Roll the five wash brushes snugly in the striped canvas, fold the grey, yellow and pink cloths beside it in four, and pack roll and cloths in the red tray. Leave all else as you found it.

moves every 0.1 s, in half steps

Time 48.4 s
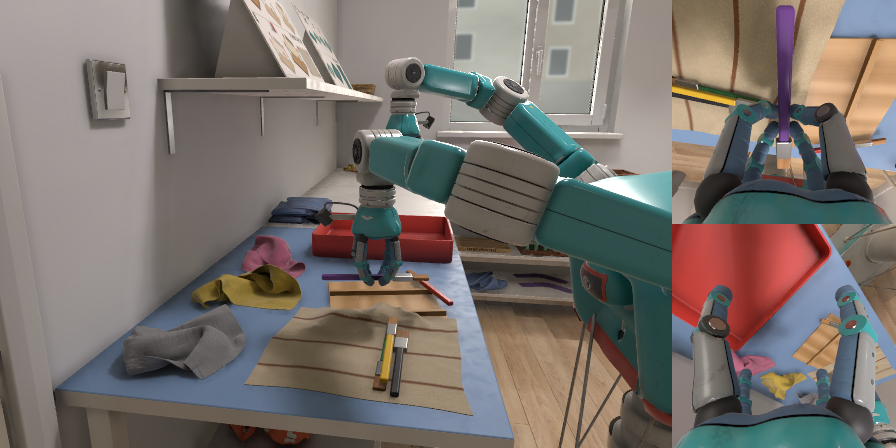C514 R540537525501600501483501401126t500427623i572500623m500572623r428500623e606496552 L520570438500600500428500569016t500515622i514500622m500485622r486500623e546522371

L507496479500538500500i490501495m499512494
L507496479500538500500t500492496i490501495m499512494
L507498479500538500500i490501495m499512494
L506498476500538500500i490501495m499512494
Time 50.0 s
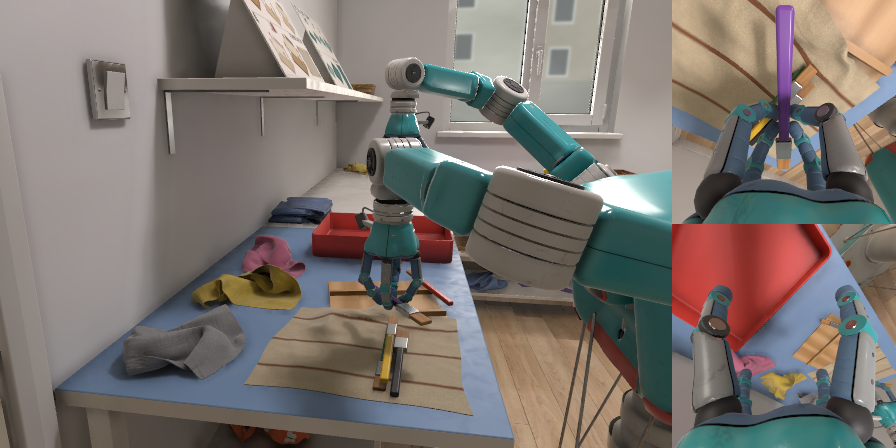C514 R540537525501600501483501401126t500427623i572500623m500572623r428500623e606496552 L524572419500600500532500595016t500515622i515500622m500485622r486500623e547526352

L505504478500538500500i490501495m498512494r512501494
L507506479500538500500i490501495m498512494r512501494
L507504479500538500500i490501495m498512494r512501494
L506506481501538498500i490501495m498512494r512501494
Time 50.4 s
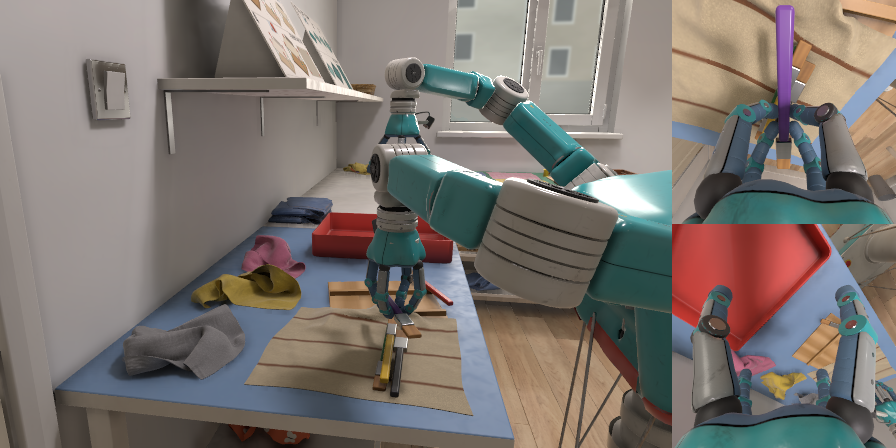C514 R540537525501600501483501401126t500427623i572500623m500572623r428500623e606496552 L525574415500600500557500582016t500515622i515500622m500485622r486500623e548528347

L504508480501538498500i490501495m498512494r512501494
L504508482500536500500i490501495m498512494r512501494
L505510483500536500500i490501495m498512494r512501494e505504485
L505510483500532500500i490501495m498512494r512501494
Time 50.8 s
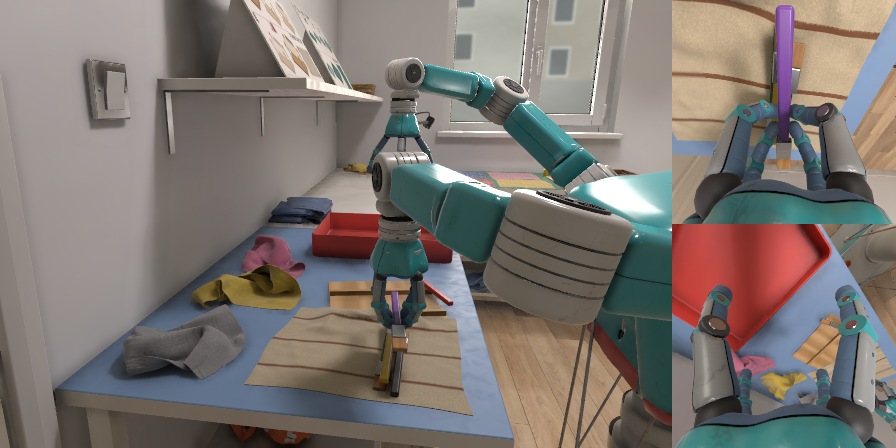C514 R540537525501600501483501401126t500427623i572500623m500572623r428500623e606496552 L525577411500600500577499564016t500515622i515500622m500485622r486500623e548530343

L505512483500524500500i490501495m498512495r512501494
L505512485i490501495m498512495r512501494
L505514489i490501495m498512494r512501494
L504518491i490501495m498512494r512501494
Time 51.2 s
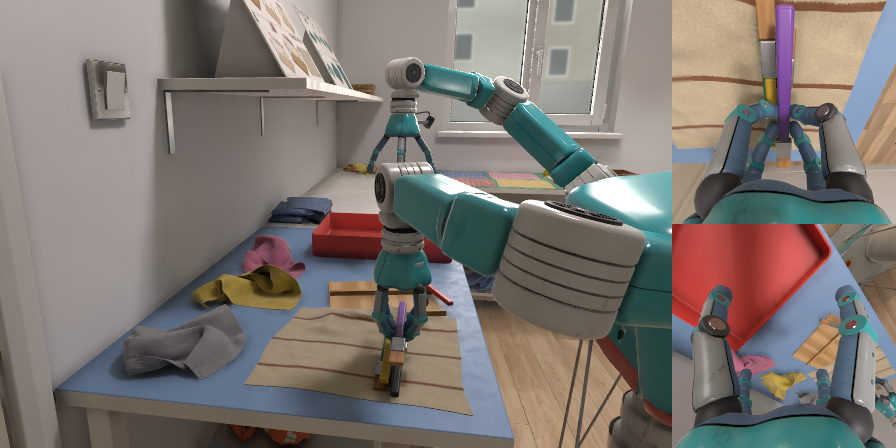C514 R540537525501600501483501401126t500427623i572500623m500572623r428500623e606496552 L526580408500600500582499558016t500515622i515500622m500485623r486500623e549531340

L503518493i490501495m498512494r512501494
L502518495i490501495m498512494r512501494
L502514496i490501495m498512494r512501494
Li490501495m498512494r512501494
